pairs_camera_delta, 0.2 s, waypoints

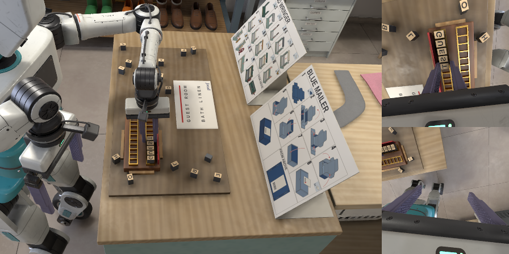R -281 119 800, -10 64 77, -25 73 -64, 128. L -136 35 1195, -5 65 76, -99 4 -10, 25. Base. Camera 1893, 10 -64 -76

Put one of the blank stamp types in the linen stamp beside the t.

R: position x=+1 y=-1 z=+0 | L: position x=+1 y=-10 z=-11 rotation rx=-0.1 ry=+0.4 rz=+0.3 grip=+1 | base forward=+0 left=+0 turn_left=+0.0
